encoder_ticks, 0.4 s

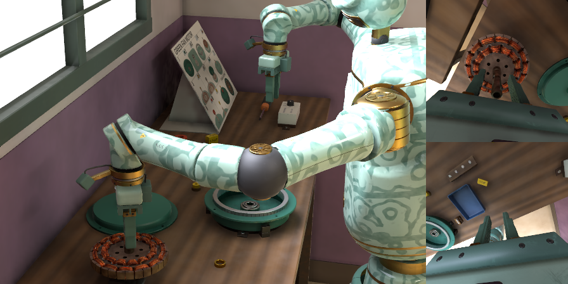R joints 137 72 -113 132 -112 110 -143, 382 -300 190, 0 1 -100, -25 -97 -1, 26. L joints 95 56 -83 81 121 -110 83, 571 386 98, 0 0 -100, 38 -93 0, 50. Torso joints 232. Base. Camera 149 1576 801, 19 -91 -37, -98 -21 1
3605,2871,763,3555,779,3297,426,26,3134,2680,1102,2972,3427,798,2994,50,232,0,0,2048

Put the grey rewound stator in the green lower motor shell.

3605,2872,763,3555,779,3297,426,26,3134,2679,1102,2972,3427,798,2995,0,232,0,0,2048
